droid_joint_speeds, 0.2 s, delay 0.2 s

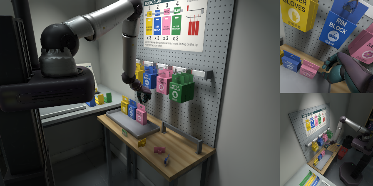R joints -26 68 16 100 24 -36 -9, 488 349 193, 5 24 -97, 97 22 10, 7, tips 15 36 124, 24 58 125, 6 58 125, -10 41 66, -22 39 59. Torso joints 913. Base. Camera 84 -668 606, 34 89 -31, 93 -35 0

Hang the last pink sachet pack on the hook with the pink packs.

[-0.03, 0.10, -0.03, -0.20, 0.05, 0.10, -0.05, 0.93, 0.000, 0.000, 0.000, 0.000, 0.000, 0.000, 0.000, 0.000, 0.000, 0.000, 0.000, 0.000, 0.000, 0.000, 0.000, 0.000, 0.000, 0.000, 0.00]
